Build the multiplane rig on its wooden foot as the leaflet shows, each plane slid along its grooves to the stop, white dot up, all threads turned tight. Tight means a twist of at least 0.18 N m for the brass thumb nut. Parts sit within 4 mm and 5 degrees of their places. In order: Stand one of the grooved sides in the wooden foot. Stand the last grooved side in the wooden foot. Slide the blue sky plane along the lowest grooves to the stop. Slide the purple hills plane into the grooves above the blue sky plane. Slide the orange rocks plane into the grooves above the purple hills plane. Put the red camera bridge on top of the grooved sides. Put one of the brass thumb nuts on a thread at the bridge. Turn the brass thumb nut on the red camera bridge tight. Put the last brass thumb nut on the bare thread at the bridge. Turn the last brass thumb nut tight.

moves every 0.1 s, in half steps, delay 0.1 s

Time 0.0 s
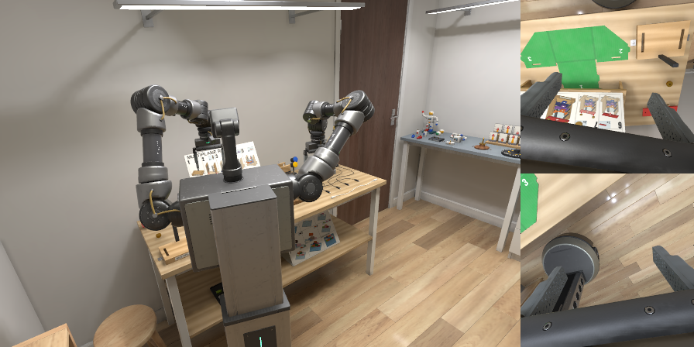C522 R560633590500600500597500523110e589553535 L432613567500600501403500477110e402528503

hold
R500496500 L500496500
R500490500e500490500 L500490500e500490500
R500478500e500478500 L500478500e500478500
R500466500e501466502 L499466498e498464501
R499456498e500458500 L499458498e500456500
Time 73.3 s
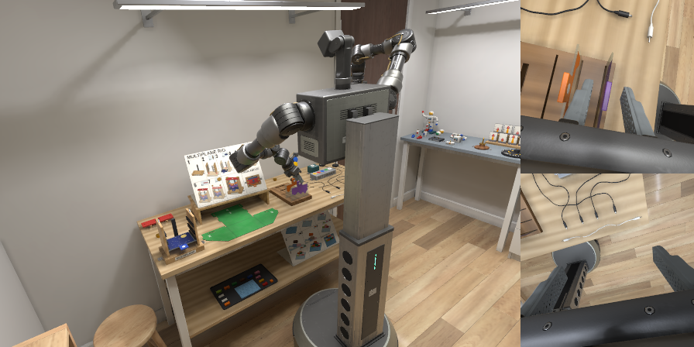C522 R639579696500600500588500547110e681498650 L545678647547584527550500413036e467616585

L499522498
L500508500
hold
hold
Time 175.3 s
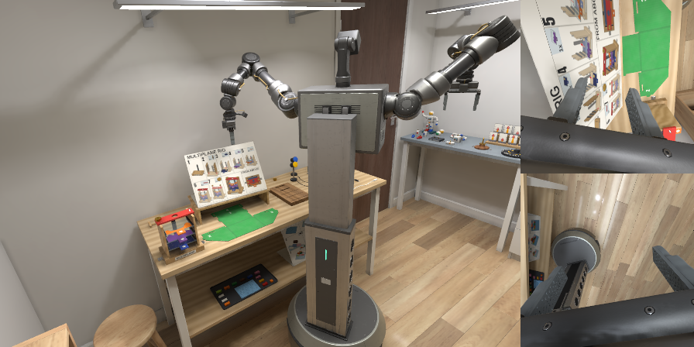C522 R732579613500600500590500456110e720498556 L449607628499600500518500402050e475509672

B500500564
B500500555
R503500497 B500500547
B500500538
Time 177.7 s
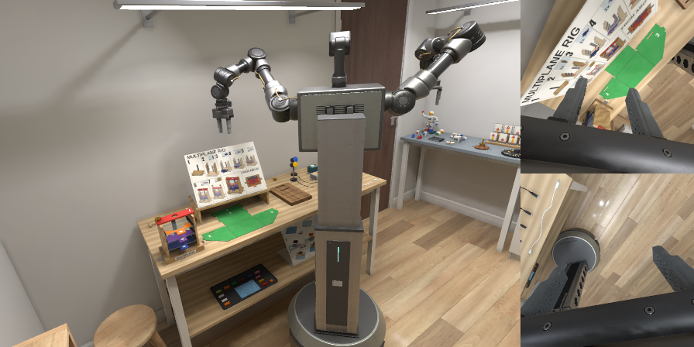C522 R716579649500600500598500480110e719498587 L446592641500600498586499449050e499505674

L549524603501442502500e577520530
L552532599500442500500
L555538595502442499500
L558544592502444501500
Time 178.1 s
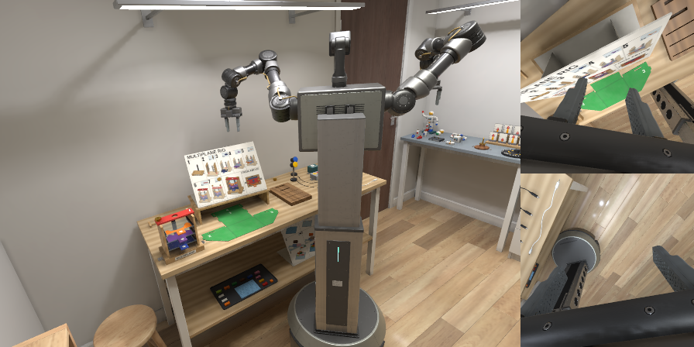C522 R716579649500600500598500480110e719498587 L456597661500600499599500485050e514510680

L559552587501444502500
L559556583500442500500
L560562578502442499500
L559564574502444499500
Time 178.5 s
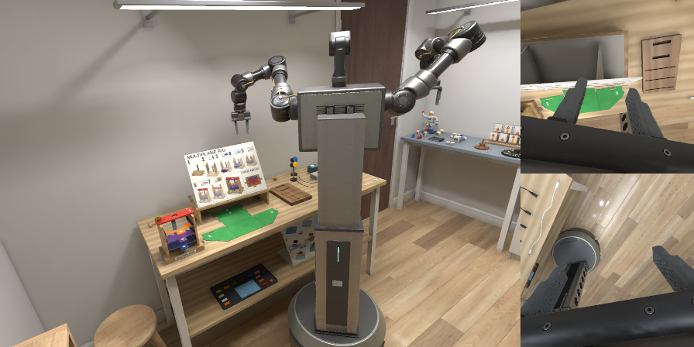C522 R716579649500600500598500480110e719498587 L467608678500600499597500524050e526519684

L560568572500444500500
L560570570501442502500
L559574568501442502500e544546508
L559576566502442501500
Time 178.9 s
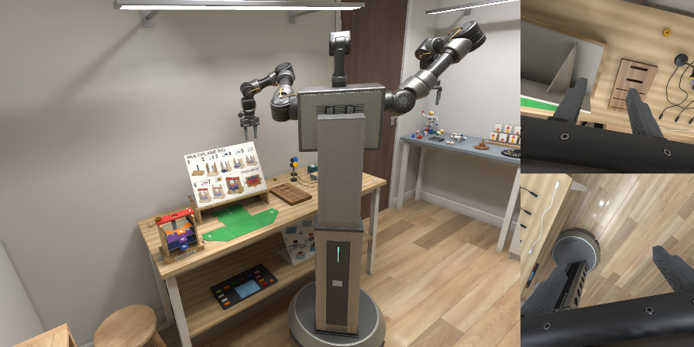C522 R716579649500600500598500480110e719498587 L479621692500600499582501558050e536529687

L558578562502444499500
L555582561502444499500
L553584560500444500500
L553586560501442502500
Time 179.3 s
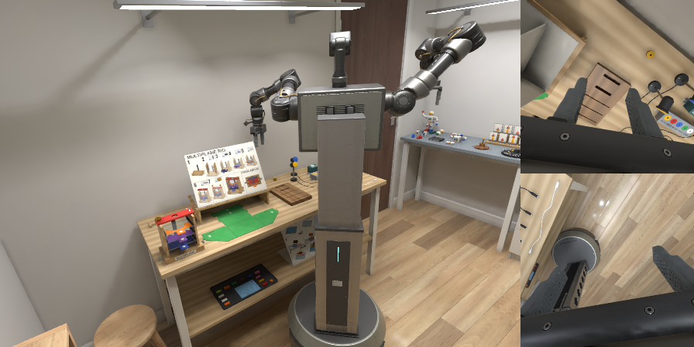C522 R716579649500600500598500480110e719499587 L490637704501600499554500584050e541539689

L552588558501442502500
L548588557502442501500
L545590556502444501500
L543594554502444499500
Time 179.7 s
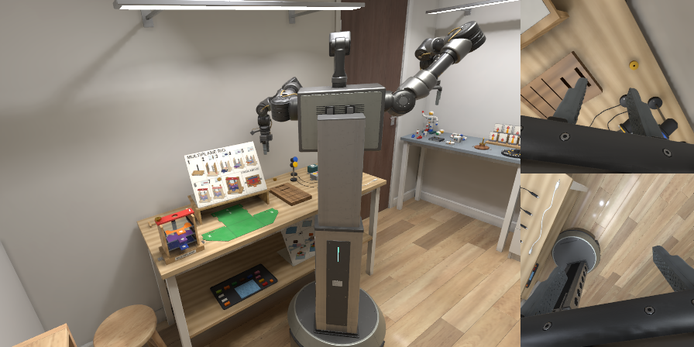C522 R716579649500600500598500480110e719499587 L500654716500600499519501598050e543550690

Re500498500 L539604555500446500500e485582506
L535610556500452500500e484604501
L530612547501464502500e482608497
L521604538502476501500e477602492
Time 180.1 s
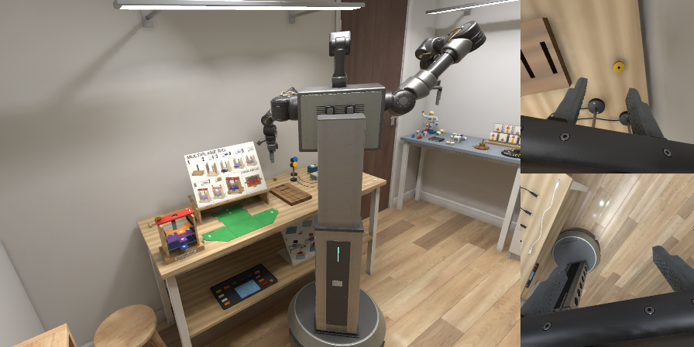C522 R716578649500600500598500480110e719498587 L508675727500600499485501599050e539569691

L511584522e473582493
L503558510502494499500
L499530502
hold
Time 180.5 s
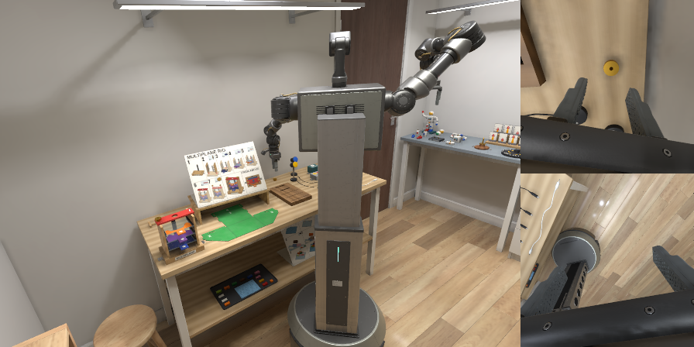C522 R716579649500600500598500480110e719498587 L511690731500600500476500597050e535581690

hold
hold
hold
L495520504
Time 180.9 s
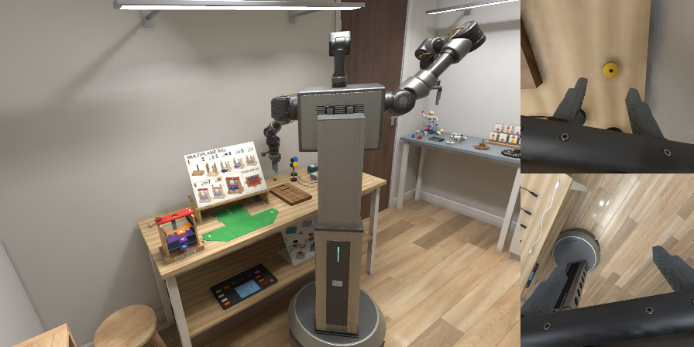C522 R716579649500600500598500480110e719498587 L511690731501600500476500597050e535581690

L492542507501502502500
L491564505
L495570504
L496566501
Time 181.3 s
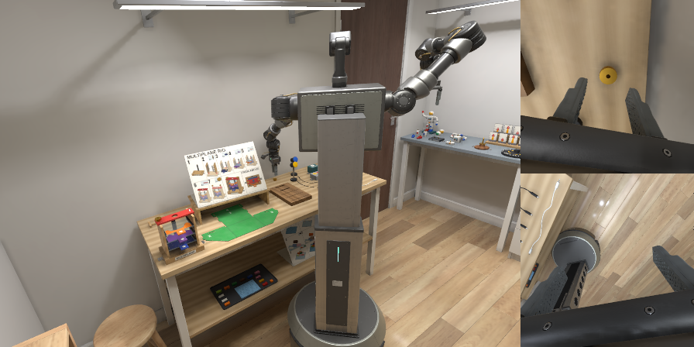C522 R716579649500600500598500480110e719498587 L510699732500600500477500597050e528590688

L500552500500500500500
L500528500
L500510500
hold
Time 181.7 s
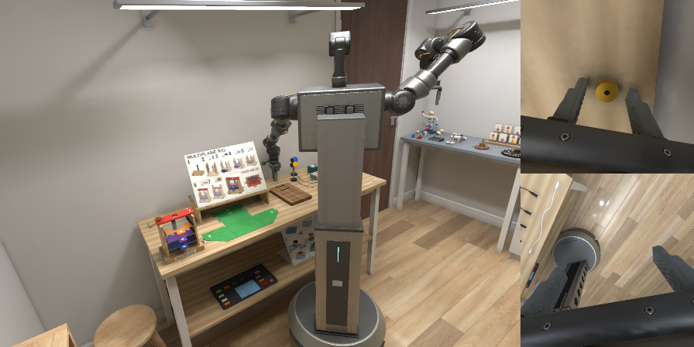C522 R716579649500600500598500480110e719498587 L510708732500600500477500597050e523597685

hold
hold
L500500500500500500460
L500500500500500500460
L500500500500500500460
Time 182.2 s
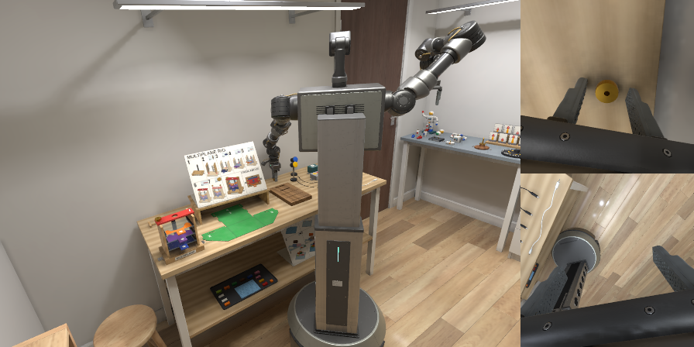C522 R716579649500600500598500480110e719498587 L510708732500600500477500597050e523597685

L500500500500500500460
L500500500500500500469
hold
L498490499
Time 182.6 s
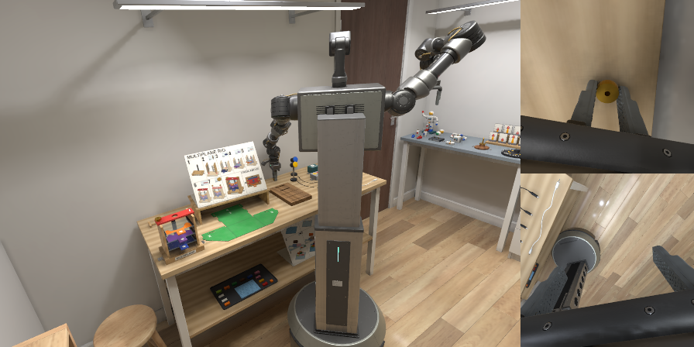C522 R716579649500600500598500480110e719498587 L510708732500600500477500597026e522598685

L494472495
L484444488
L466418477
L450398465
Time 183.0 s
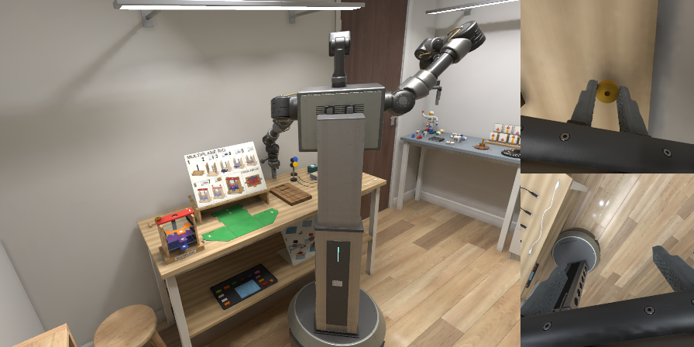C522 R716579649500600500598500480110e719498587 L506699730500600500477500597026e529588688

L439388455498498501500
L433386449498494501500
L431384447498488501500
L431386447498484501500
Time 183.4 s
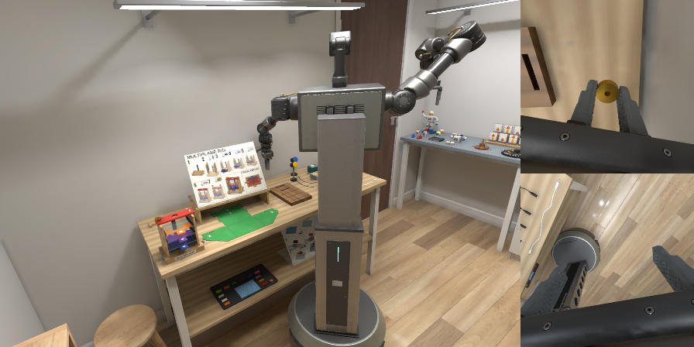C522 R716579649500600500598500480110e719498587 L494677720499600501473499596026e535570691

L432386445498482501500
L431388443498480499500
L431388441499480498500
L430390439499478498500
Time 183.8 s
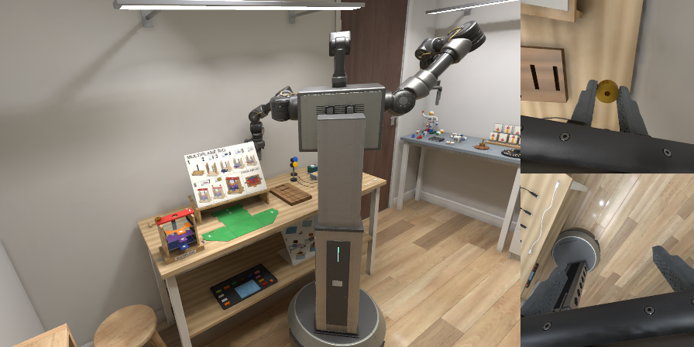C522 R716579649500600500598500480110e719498587 L483657711499600500463500593026e533558692

L429392435498478501500
L430394431498478501500
L429396427498480501500
L430402424499480498500
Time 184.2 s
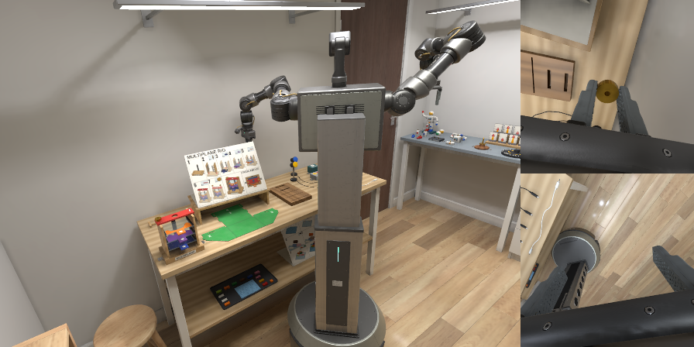C522 R716579649500600500598500480110e719498587 L467634697499600500448499586026e523539691

L428408419498478499500
L427414413498478501500e431422472
L425422407498478501500e425418464
L425432399500478500500e420430461
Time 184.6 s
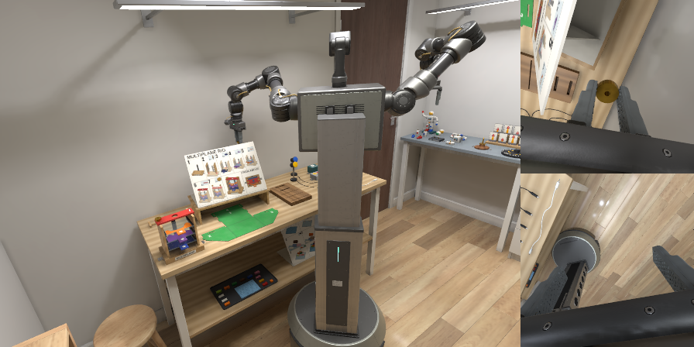C522 R716579649500600500598500480110e719498587 L453616680500600500436500577026e510523686

L425444393500480500500e419450463
L427458386500480500500
L430474381498480501500
L433488376498478501500
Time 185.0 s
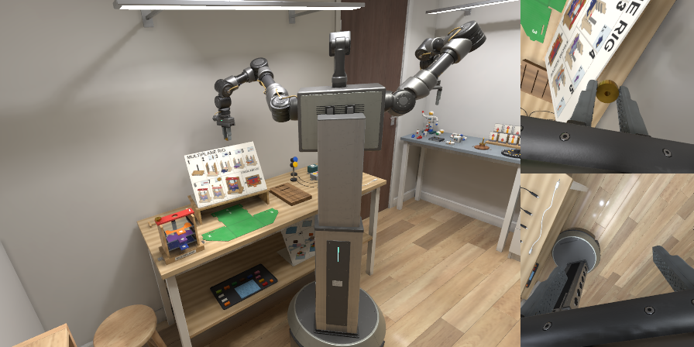C522 R716579649500600500598500480110e719498587 L441608661500600500427500569026e497516680

L436502373498478501500
L440518374500478500500
L444532372500478500500
L451544373500478500500
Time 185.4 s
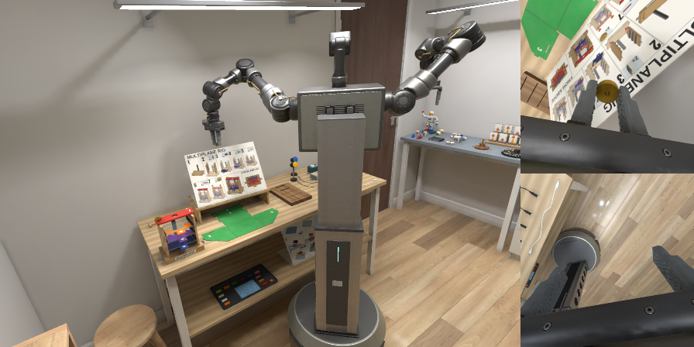C522 R716579649500600500598500480110e719498587 L429609636500600500418500557026e477516672

L453552374500480500500
L458558377498482501500
L462562378498486501500
L465566379499490502500
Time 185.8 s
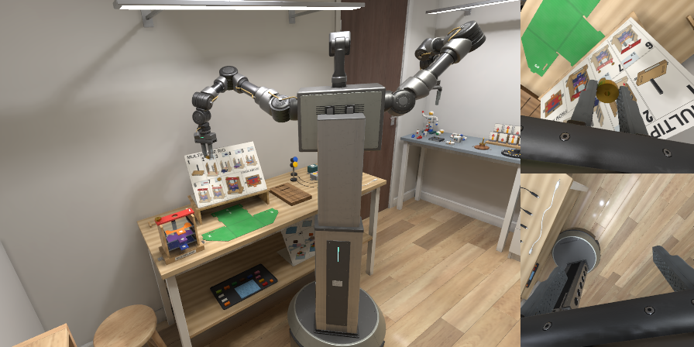C522 R716579649500600500598500480110e719498587 L419621609501600499411501545026e451526655

L467568378501494502500
L467568378
L466564377
L467562378
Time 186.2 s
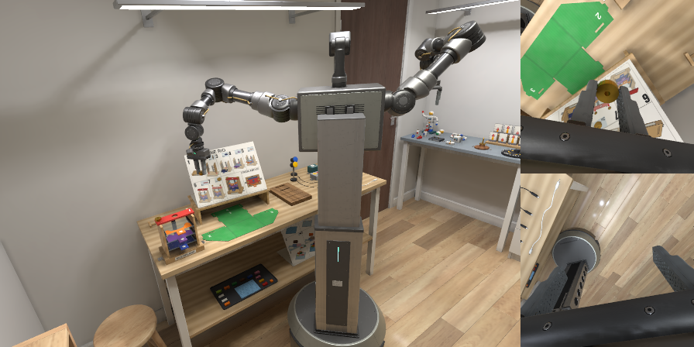C522 R716579649500600500598500480110e719498587 L412635585500600500409500543026e435539635

L468560376
L469558380
L471552386
L475546405
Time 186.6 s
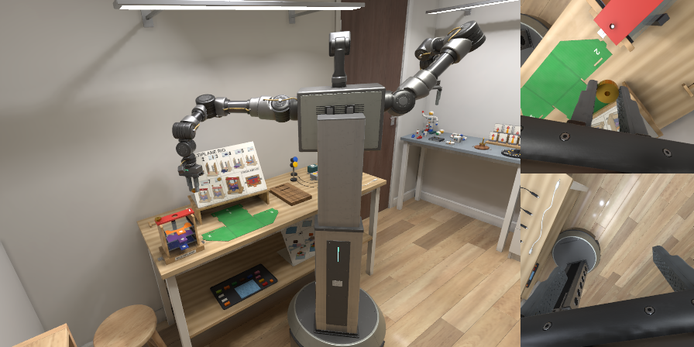C522 R716579649500600500598500480110e719498587 L406646561500600500410500543026e426557615

L480536433
L489524462
hold
hold
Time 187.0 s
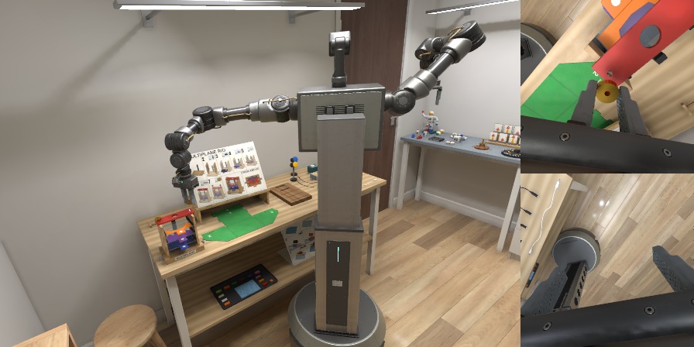C522 R716578649500600500598500480110e719498587 L404652552500600500410500543026e425565605

hold
hold
hold
L497504497
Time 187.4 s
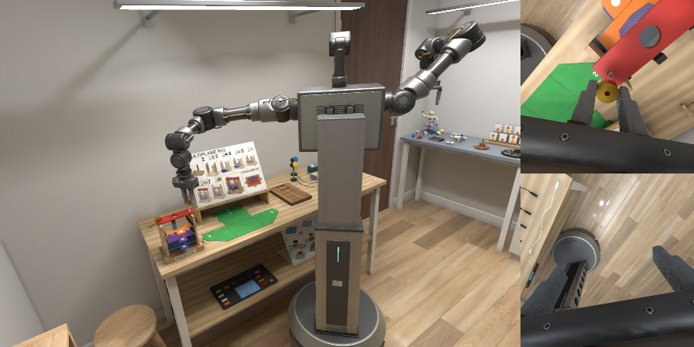C522 R716579649500600500598500480110e719498587 L404652552500600500409500543026e425565605

L494508495
L494510493
L494510495
L497510497
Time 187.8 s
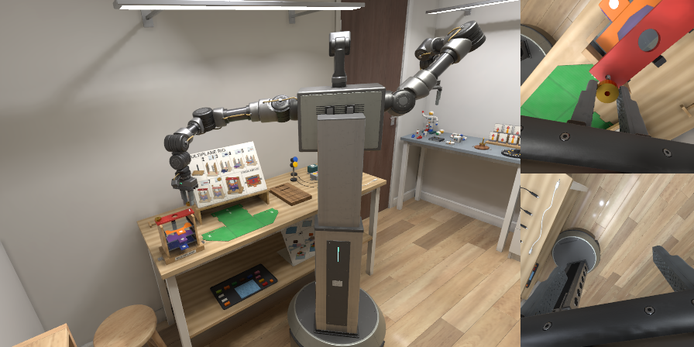C522 R716579649500600500598500480110e719498587 L403653551500600500410500543026e425566604

L499510498
L499512498
L498512499
L498512499
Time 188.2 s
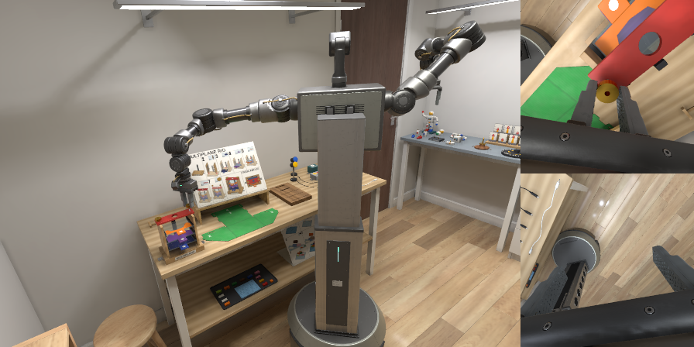C522 R716579649500600500598500480110e719498587 L402656551500600500410500543026e425567603

L499512498
L502512499
L500512500
L500510500
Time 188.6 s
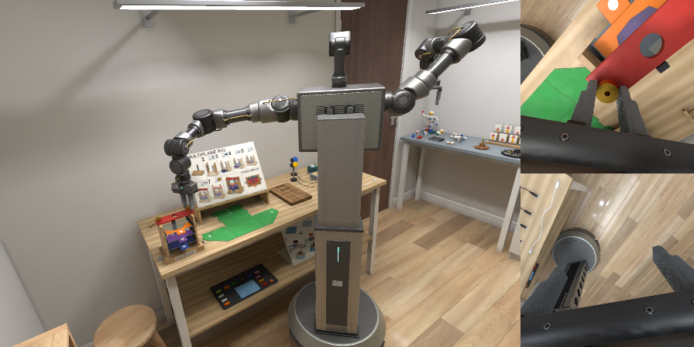C522 R716579649500600500598500480110e719498587 L402658551500600500410500543026e425568602

L500506500
L500500500
hold
hold
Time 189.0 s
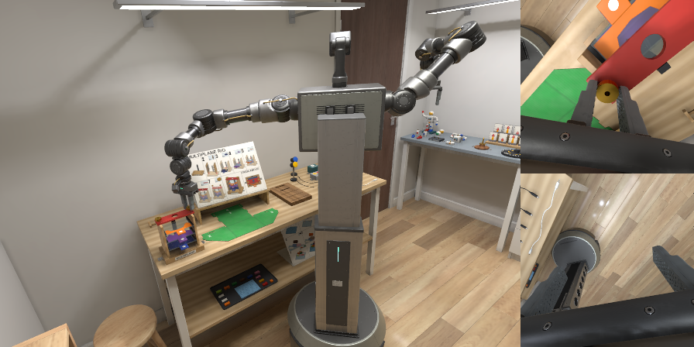C522 R716579649500600500598500480110e719498587 L402658551499600500410500543026e425568602

hold
hold
hold
L500500500499546498500
L500500500499594498500
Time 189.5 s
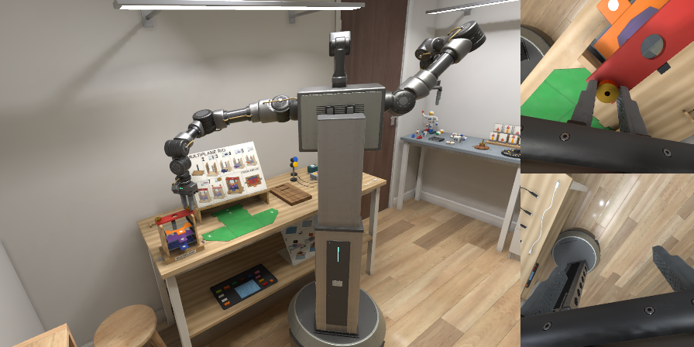C522 R716579649500600500598500480110e719498587 L402658551499600500413500550026e425568602

L500502500501624498500
L500502500501626498500
L500502500502628499500
L500502500500626500500
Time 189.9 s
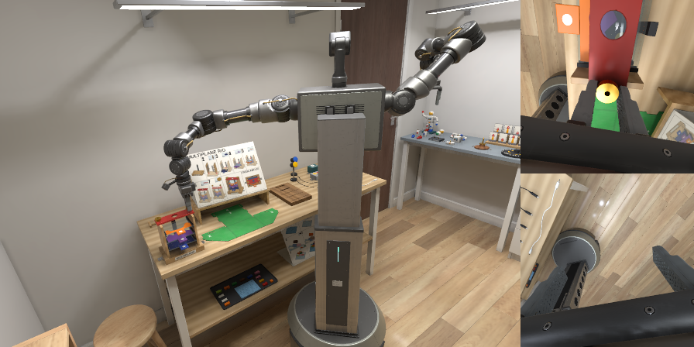C522 R716579649500600500598500480110e719498587 L402658550500600500479500598026e425568602

L500502500500628500500
L500502500500628500500
L500502500502626499500
L500502500502628499500
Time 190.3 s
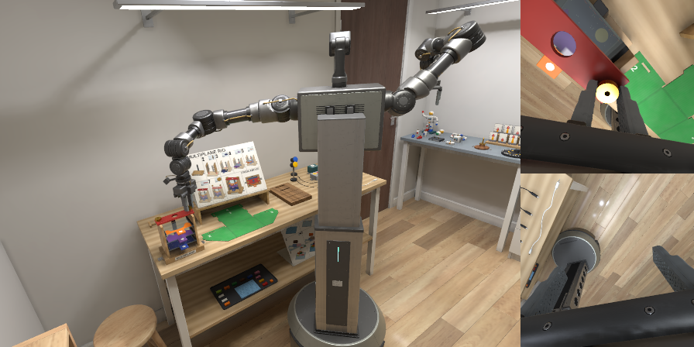C522 R716579649500600500598500480110e719498587 L402658550499600500561500580026e425569602

L501502502501626498500
L501502502501628498500
L501502502501628498500
L501502502502628499500
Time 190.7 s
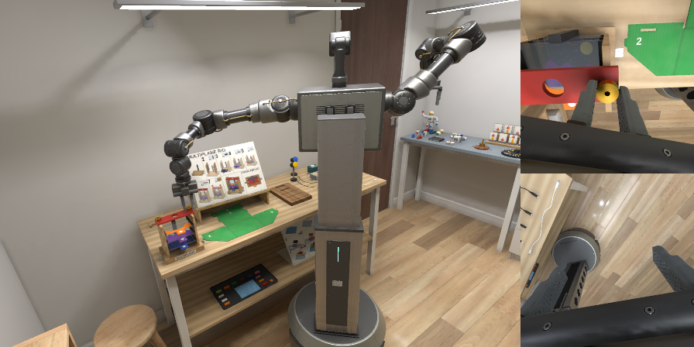C522 R716579649500600500598500480110e719498587 L402658550500600500600500506026e426569602

L501502502502626499500
L501502502501626498500
L501502502501626498500
L501502502501628498500
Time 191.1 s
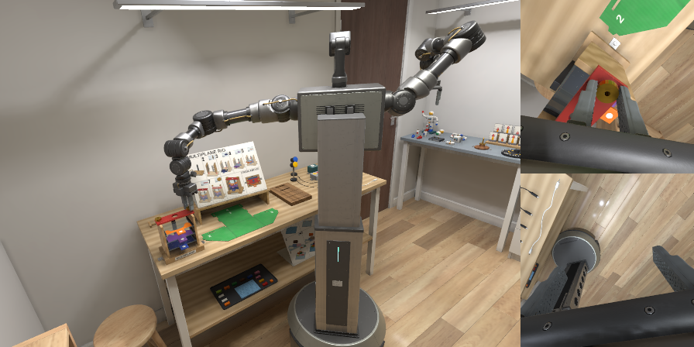C522 R716579649500600500598500480110e719498587 L402659550500600500570500429026e426569602

L500502500502628499500
L500502500502620499500
L500502500502580499500
hold
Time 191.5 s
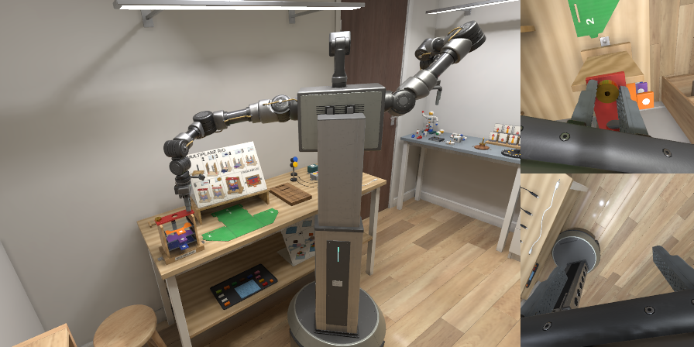C522 R716579649500600500598500480110e719498587 L402659550500600500503500400026e426570602

hold
hold
L501502502500450500510
L501502502500400500509
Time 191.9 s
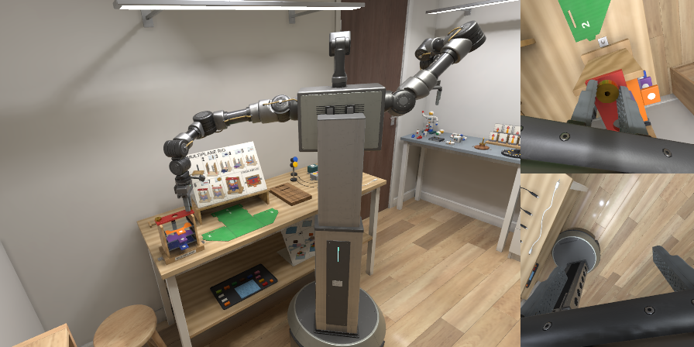C522 R716579649500600500598500480110e719498587 L402659550500600500509500400026e426570602

L501502502500370500500
L500502500500366500500
L499500498500368500500
L499498498500368500500
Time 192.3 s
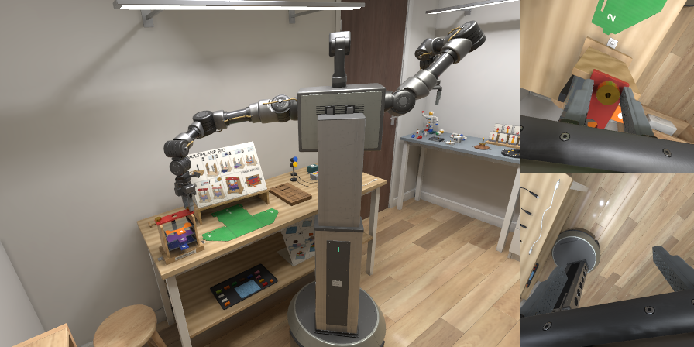C522 R716579649500600500598500480110e719498587 L402659551500600500582500443035e426569602

L500498500498368501500
L500498500498368501500
L500500500500368500500
L500500500500368500500
